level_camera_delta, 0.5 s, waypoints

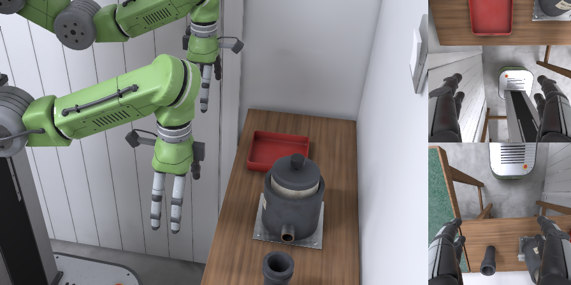R -66 686 728, -1 100 0, 23 0 97, 126, tips 18 -74 147, 18 74 147, -18 74 147, -18 -74 147. L -20 665 1082, 0 100 0, -23 0 -97, 126, tips 18 74 147, 18 -74 147, -18 -74 147, -18 74 147. Base. Camera 867, 0 61 79, 100 -1 0

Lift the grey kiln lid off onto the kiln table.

R496498500500500500500 L496498500500500500500 B543515513
